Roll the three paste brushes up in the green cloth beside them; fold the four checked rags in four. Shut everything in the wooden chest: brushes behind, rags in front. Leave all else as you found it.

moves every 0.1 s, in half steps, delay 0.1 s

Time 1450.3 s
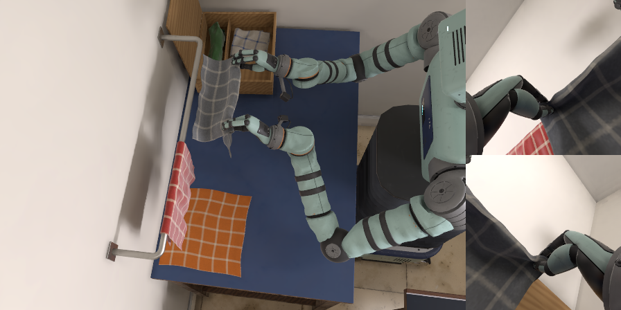C566 R481752429405528512472404504000t512530604i515543605m504543605e577808457 L475752380405529512528596496000t512469605i515458605m503460605e545791309

R532506496497500474500 L532508498497500474500e503508510
R529510494497500474500 L528508498497500474500e502506512
R524514495497500474500e492494499 L524512497497500474500e504510516
R520516495497500474500e489490508 L520518495497498476500e504512518
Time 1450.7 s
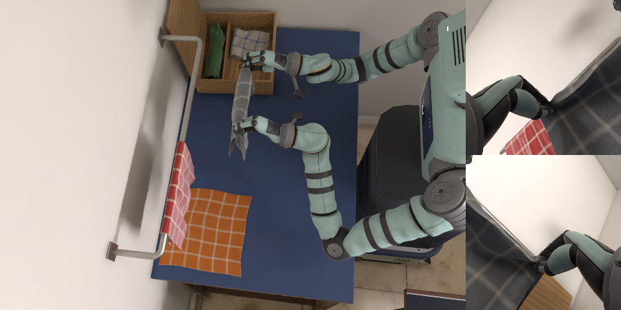C566 R488755428412547511453412506000t512530605i515543605m504542605e576808455 L482755379413547511547588494000t512469605i515458605m503460605e546793311

R516520498497500474500e492494497 L516522496497498476500
R514524496497500474500e491494495 L512524496497500474500
R512526496497500474500e490492499 L512524496497500474500
R512524496497500474500e491496491 L512524496497500474500
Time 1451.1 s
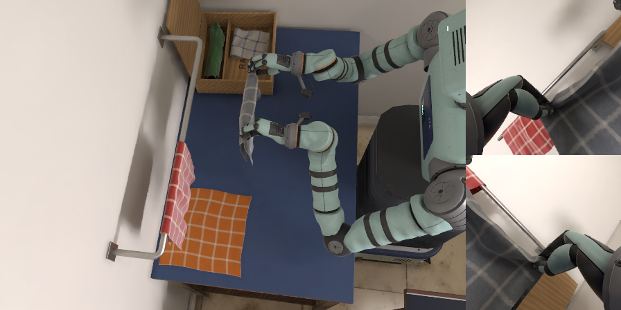C566 R491761427423563509437423508000t512530605i515542605m504542605e575807455 L485761379423563510563577492000t512469605i515458605m503460605e548796315

R512524496497500474500e491494489 L512524498497500474500
R512526496497500474500e490492497 L512526496497500476500
R510526497497500476500e488490502 L512526496497498476500
R510526497497500476500e488490502 L510526497497498474500
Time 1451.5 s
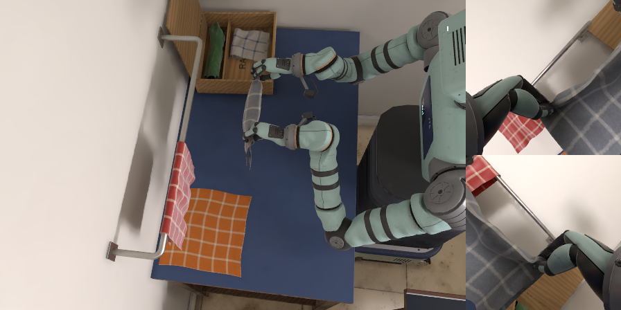C566 R493768427437577508424436509000t512530605i515542605m504542605e573806454 L487768378437577508576564491000t512469605i515458605m503460605e550799320

R508528497497500474500e488488504 L508528497497500476500
R506530497497500476500e490490503 L506530497497500476500
R502532498497500478500e494494499 L502532498497500478500
R498536498497500478500e494494503 L498536498495500480500
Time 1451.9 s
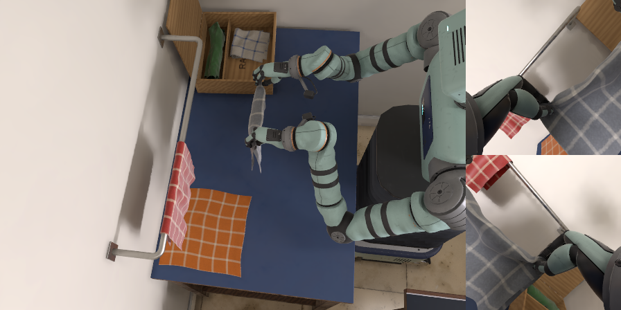C566 R495776426451587506413451511000t512530605i515542605m504542605e572805455 L489776377452588506587548489000t512469605i515458605m503460605e552801324

R496536497497500480500e493492509 L496538497495500480500
R496538499497500480500e495494505 L496538497497500480500
R496538499497500480500 L494538499497500480500
R496536499498500482500 L494536499498500482500e498496500
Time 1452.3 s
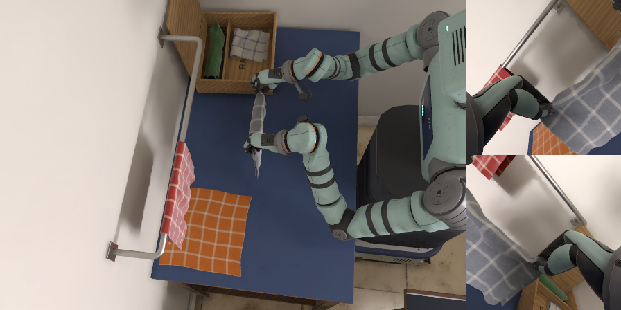C566 R494786425468595504406467512000t512530605i515542605m504542605e571804455 L488787377468595504594532488000t512469605i515458605m503460605e553802326

R496532499498500484500 L496532499498500484500e495494493
R496526499498500486500 L498524498498500486500e491492489
R498518498499500490500 L498516498499500490500e491492491
R500508498499500494500 L500510498499500494500
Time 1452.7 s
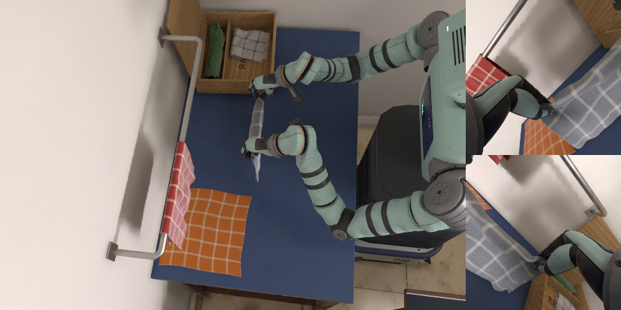C566 R493793425477597503403477512000t512530605i515542605m504542605e571804453 L487793377477597503597523488000t512469605i515458605m503460605e552801324

R502502500
hold
L502496500
hold
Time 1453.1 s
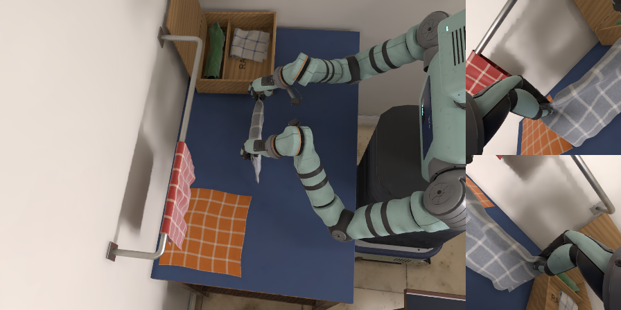C566 R493794425479598502403479512000t512530605i515542605m504542605e571804453 L487794376479598502597521488000t512469605i515458605m503460605e552801324

hold
hold
hold
R496498501500500498500 L498498500500500498500
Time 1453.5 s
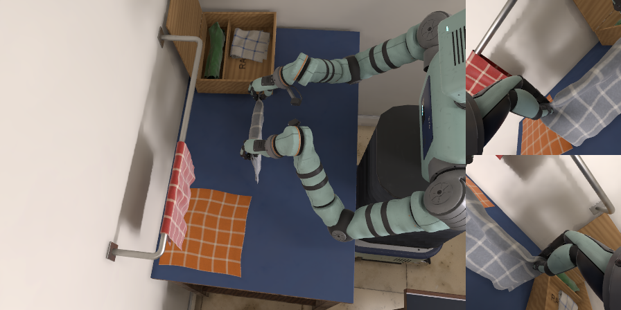C566 R493794425479598502403479512000t512530605i515542605m504542605e571804453 L487794376479598502597521488000t512469605i515458605m503460605e552801324

R490498503 L490498499
R482500504498500498500 L482500500502500498500
R474502505497498496500 L474502503503500496500
R469504508497498494500 L466504504503500494500
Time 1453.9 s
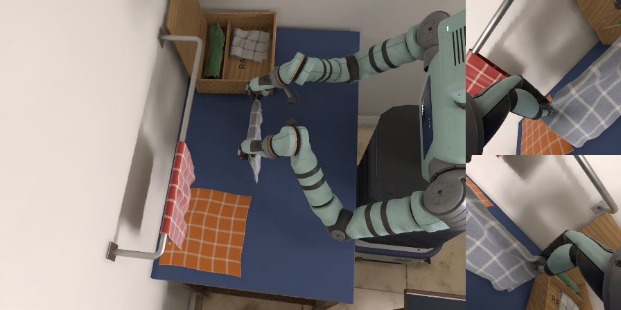C566 R489795426481598501403481512000t512530605i515542605m504542605e569802454 L483795377481598503597519488000t512469605i515458605m503460605e550799324

R465504509497500496500 L464504503
R469506508498500498500 L470506502502500498500
R477508507496500499500 L478510501502500498500
R490514503498500502500 L490514501502500502500
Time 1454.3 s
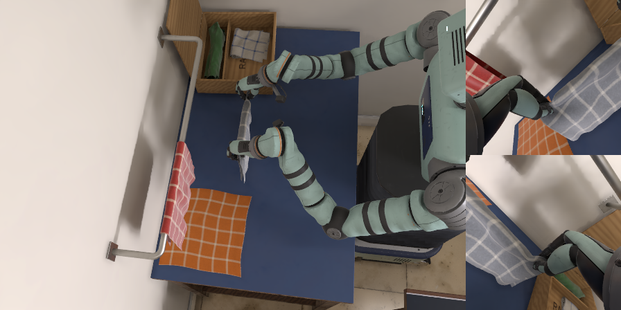C566 R482797427484599499402485512000t512530605i515542605m504542605e565799455 L476797377485599505598515488000t512469605i515458605m503460605e547796325

R502520502501500506500 L500518500503502504500
R512524500501500506500 L512522498501502506500
R520524497499500508500 L520524497501500508500
R526524497499500508500 L524524497501500508500
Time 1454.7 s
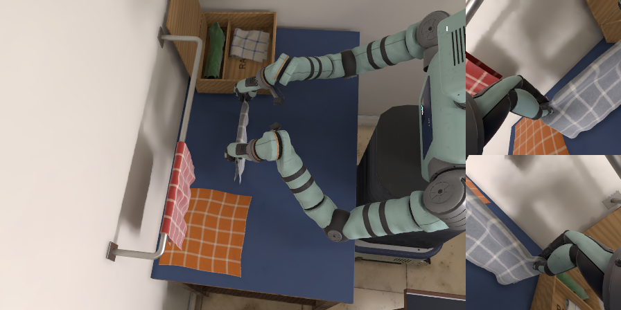C566 R482802428481598499403481512000t512530605i515542605m504542605e570803457 L476802377482598505597519488000t512469605i515458605m503460605e550799322

R528524496501500506500 L528524496501500508500
R530522496501500506500 L530522496501500506500
R532520496501500506500 L531522494501500506500e523520479
R532520496501500506500 L534522496501500506500e523518477
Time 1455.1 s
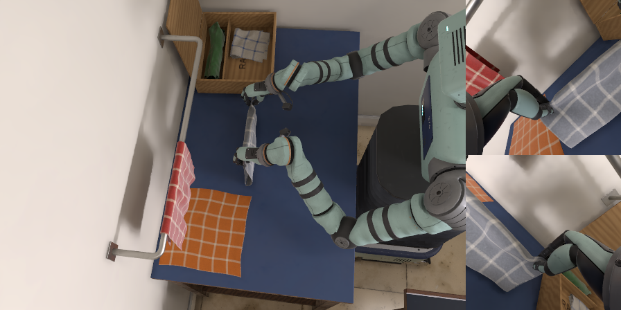C566 R488808427475597499404476512000t512530605i515542605m504542605e577808459 L482807377476597506596524488000t512469605i515458605m503460605e556805317

R531520494501500506500 L534520496501500506500
R533520494501500506500e532516516 L532520496501500506500
R534520496501500506500 L532520496503500506500
R532520498501500506500 L532520496501500506500
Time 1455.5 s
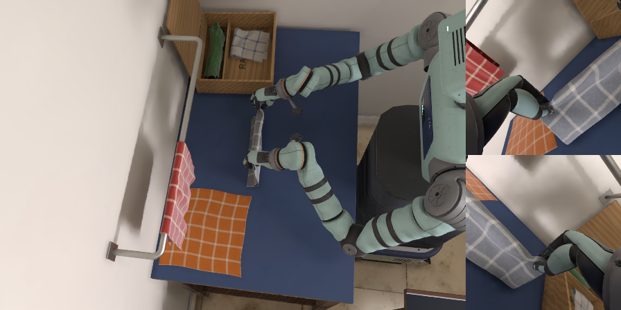C566 R495813426471596500405471512000t512530605i515542605m504542605e585812462 L488813376472596507595529488000t512469605i515458605m503460605e562809313

R532522496501498506500 L532520496501500506500
R532520496501500506500 L534520496501500506500
R532518496501500506500 L532520496501500506500
R532518496501500506500 L532518496501500506500
